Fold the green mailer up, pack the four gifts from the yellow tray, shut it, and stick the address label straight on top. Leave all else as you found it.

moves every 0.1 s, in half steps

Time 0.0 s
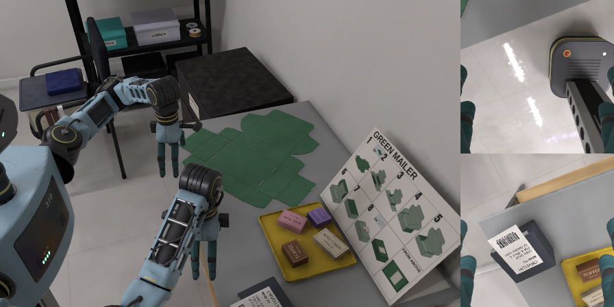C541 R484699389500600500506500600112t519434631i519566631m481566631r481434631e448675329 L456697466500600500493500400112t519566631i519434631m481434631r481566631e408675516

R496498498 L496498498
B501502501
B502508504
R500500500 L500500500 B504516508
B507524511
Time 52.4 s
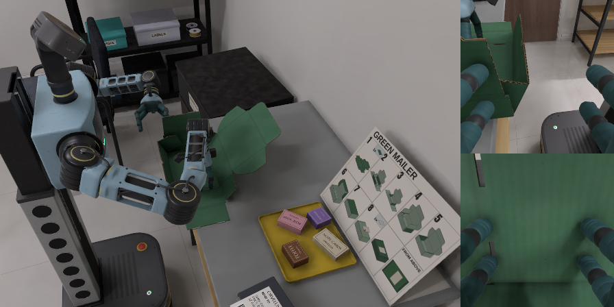C541 R472757505500600501472499596072t519456631i519544631m481545631r481455631e465703429 L423734556514528405401500485080t519548631i519452632m481452631r481548632e341724601

L470536600512494502500
L471540594512492502500i500501500
L481532565510494503500
hold
L498506508
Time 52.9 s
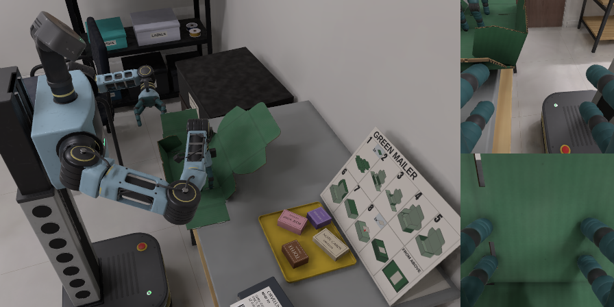C541 R472757505500600501472499596072t519456631i519544631m481545631r481455631e465703429 L419740571517534408402500481079t519548631i519452632m481452631r481548632e336722601

hold
hold
L533474527500514500500
L568446551503526499500
L600424555511532501500
L611418536520528502500
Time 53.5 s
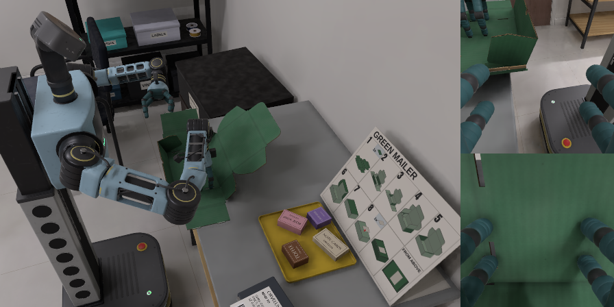C541 R472757505500600501472499596072t519455631i519543631m481545631r481455631e465703429 L428734578505536407400500495079t519548631i519452632m481452631r481548632e351717611

L610420503530522500500
L604426473538516498500
L580448430549510497500
L554470393559504496500
L531488364567500494500
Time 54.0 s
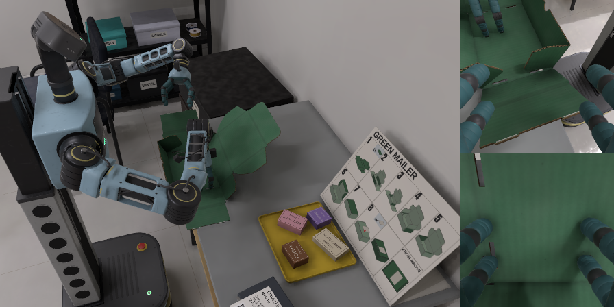C541 R472757505500600501472499596072t519455631i519543631m481545631r481455631e465703429 L446721573493558419400498508079t519548631i519452632m481452631r481548632e380713614

L516498354571498496500e589482483
L499514360572490505500e597472478
L482530374571482516500e600456475
L466544392571472528500e604440468
L456558405570466534500e608428457
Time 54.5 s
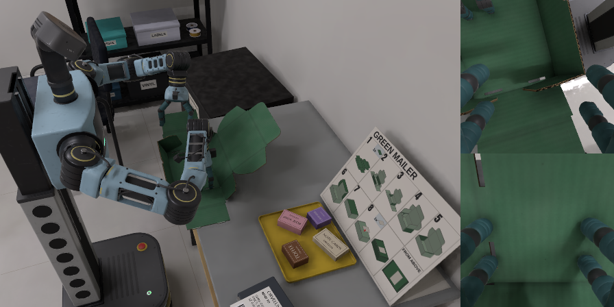C541 R472757505500600501472499596072t519456631i519544631m481545631r481455631e465703429 L446726543489593465401488497079t519548631i519452632m481452631r481548632e401705609

L458576427562468532500e590438456
L467594448547474526500e567464457
L481610472528484515500e532502470
L497610489e506528485
L515580501e499522493
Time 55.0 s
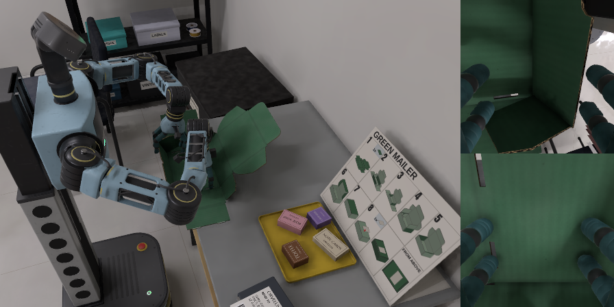C541 R472757505500600501472499596072t519456631i519544631m481545631r481455631e465704429 L440746533476597494407475473079t519548631i519452632m481452631r481548632e414700601

L532544508e501512494
L540520510m500501500r500499500
R499512497t500502500i500497501m500495501r500504501 L538514510t500495500i500507500m500507500r500493500
R499504497t500513499i500480499m500478499r500520499 L525518505t500491500i500513500m500514500r500486500
R498490495500502500500t500526495i500462492m500460492r500539492 L512520502t500490500i500514500m500515500r500485500
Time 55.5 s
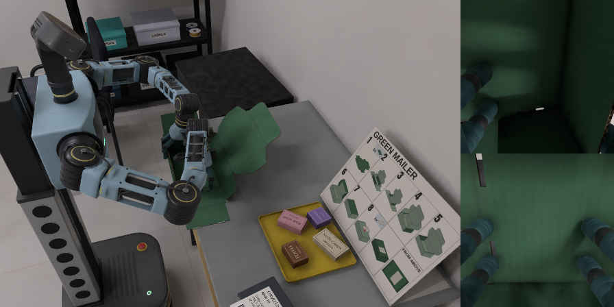C541 R472756505500600501472499596070t519457631i519544631m481543631r481456631e465703429 L447753535475597494407475474073t519546631i519457632m481457631r481545631e415701599

R501468482504512509500t500535491i500449483m500449483r500552483 L506516501t500495500i500506500m500506500r500491500
R504448468512528520500t500528492i500461485m500462485 Lt500492499i500505499m500506499r500491499
R510452444517546535500t500491504i500517505m500518505r500485504 Lt500493500i500503500m500502500r500494500
R510472448515540531500t500481507r500475508 Lt500494500i500501500m500500499r500495500
R507490467508524518500 Lt500496500m500498500r500497500
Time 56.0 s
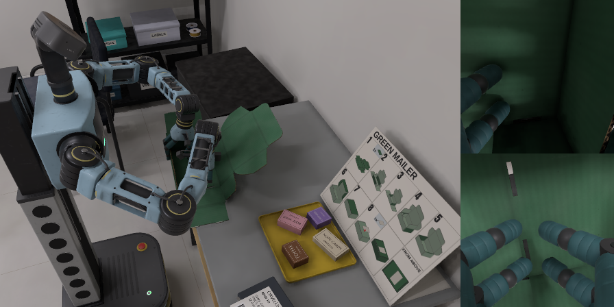C541 R472749498488599509491490599012t519480628i519509625m481512626r481488627e462702418 L448754535477597494406476474061t519541631i519463631m481467631r481540631e415702599

Lt500497500i500500501m500497500r500498500
R500500500 Li500499500m500497500
L499500502500500500500r500498500
hold
hold
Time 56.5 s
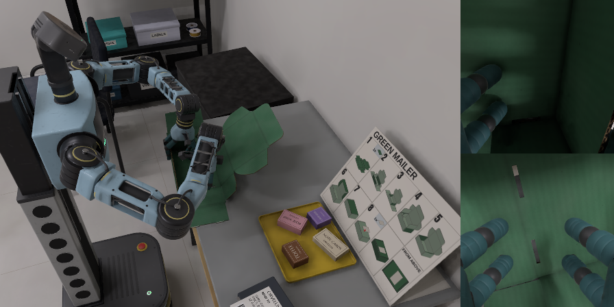C541 R473749496483598512498487599046t519469631i519530631m481531631r481469631e461702416 L448754535478597494406477474061t519540631i519463630m481464631r481539631e414702600

hold
L496500498
hold
Lt500499500m500499500
R499500497502502501500 Li500499500
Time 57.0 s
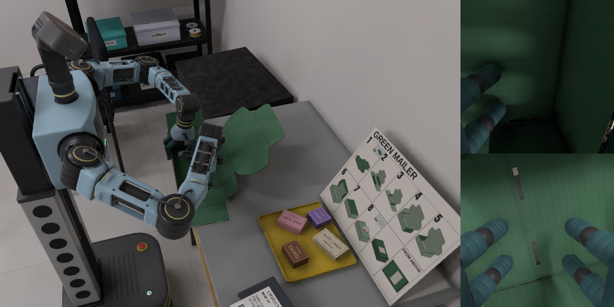C541 R473749496484598512498487599046t519469631i519531631m481531631r481469631e461702416 L448754535477597494406477474061t519540631i519463630m481463631r481538631e415702600

R500498488505510507500 L494504499
R503498474509522516500 L492508498499500502500
R507496449518542530500 L492508498r500501500
R513494427523560542500 Li500500501
R518492414527570551500
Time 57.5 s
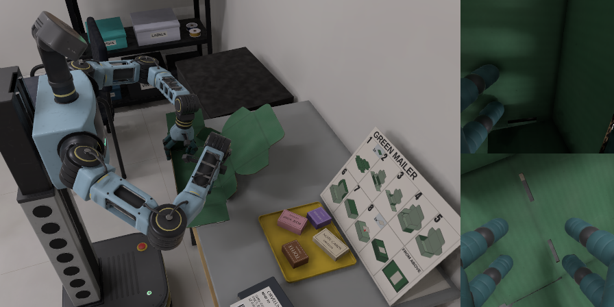C541 R474748489473593526523480595046t519469631i519531631m481531631r481469631e456703406 L448754535478597494406477474062t519539631i519461630m481461630r481539631e414702600

R519492412527572554500
R524498424531572556500
R529502438534570555500
R534508450535568556500
R538512459536566554500
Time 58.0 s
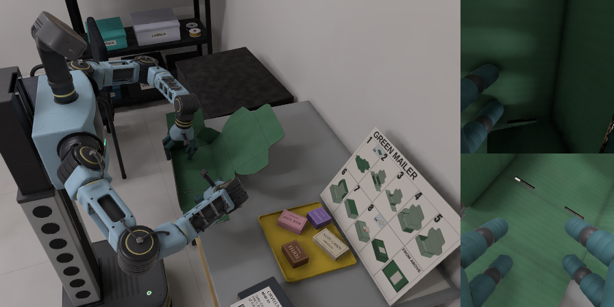C541 R479747474463567564576482562046t519469631i519531631m481531631r481469631e442701389 L448754535478597494406477474062t519539631i519461630m481461630r481539631e414702600

R545514468536562551500
R558516477531556547500
R584518496523540533500e523536533
R608520516515522518500e556546569
R626520533510508508500
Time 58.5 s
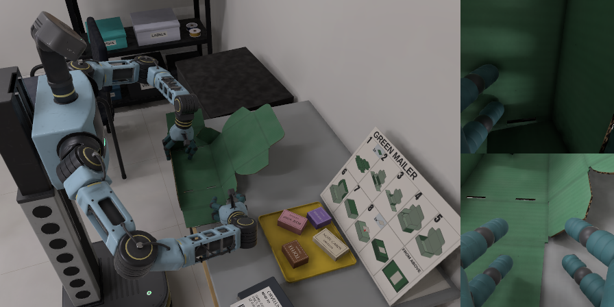C541 R495750470474540588596499528046t519469631i519531631m481531631r481469631e442707392 L447754535478597494406477473063t519539631i519460631m481461631r481539631e414702600

R624520548
R587514578502500501500
R544508599
R513502580
R501498544
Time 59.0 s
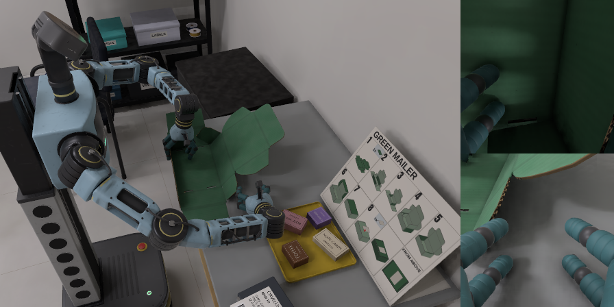C541 R513753483474536589596501528046t519469631i519531631m481531631r481469631e456713414 L448754535478597493406477474062t519539631i519461630m481462631r481539631e414702600

hold
hold
hold
hold
hold
R496500503
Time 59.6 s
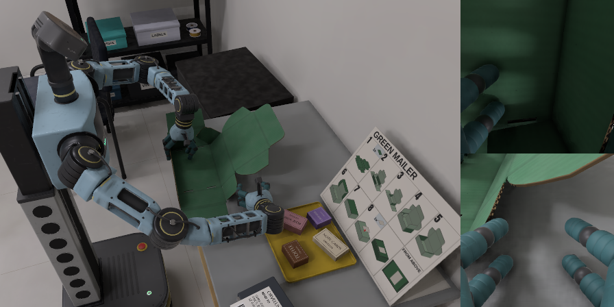C541 R513753487475537589596500527046t519469631i519531631m481531631r481469631e456713415 L448754535478597493406477474062t519539631i519461631m481462631r481539631e414702600

hold
hold
hold
R501498498479506493500
R499498493458510489500i500501500m500501500r500499500
R482494490463510489500e490462444
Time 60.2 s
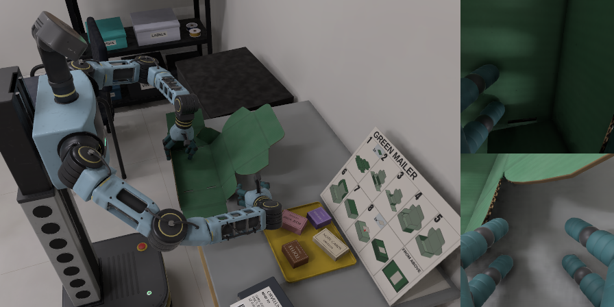C541 R513753487478548585597500525046t519469631i519531631m481531631r481469631e456711411 L448754535478597493406477474062t519539631i519461630m481462631r481539631e414702600

R463490489481504494500t500497500i500504500m500504500r500496500
R440484490500498500500t500496500
R424480493511492504500t500493500i500505500m500505500r500495500
R419488501518484505500t500491500i500504500m500504500r500496500
R425496511522476505500t500491500i500505500m500505500r500495500
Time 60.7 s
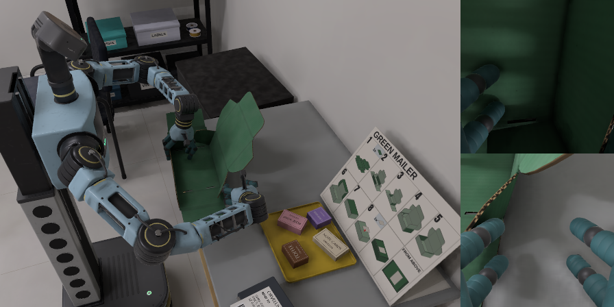C541 R501750485478551583597500526055t519464631i519535631m481536631r481464631e449707399 L447754535478597493406477474062t519539631i519461631m481462631r481539631e414702600

R435502526523468508500t500491499i500504500m500504500r500496500
R445504538522462510500t500490499i500505500m500505500r500495500
R454504550519458511500
R461504558516456509500i500503500m500503500r500497500
R468502562512456507500
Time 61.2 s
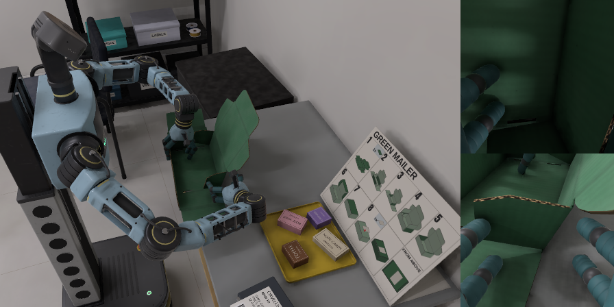C541 R490751491454536581587500549070t519454630i519541631m481541631r481459631e453714409 L447754535478597494406477474062t519539631i519461631m481462631r481539631e414702600

R473500562509460505500t500504501i500499500m500499500r500501500
R477500551504470505500t500508501i500490500m500490500r500509500
R482498538501480503500t500510501i500486499m500487499r500512499
R487498523498488499500t500507500i500489499m500491499r500509499
R490498515t500507500i500490499m500493499r500508499
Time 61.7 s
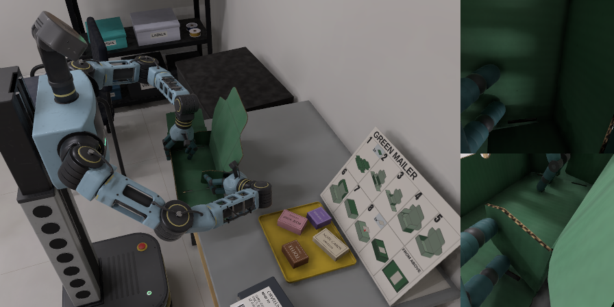C541 R485751502434530569572500569058t519461631i519536631m481532631r481468631e458716424 L448754535478597494406477474061t519540631i519462631m481463631r481539631e414702600

R491500513498500499500
R491500513498506499500r500503500e500498491
R491500513498510499500
R492500511498516499500
R493500512498518499500i500496500
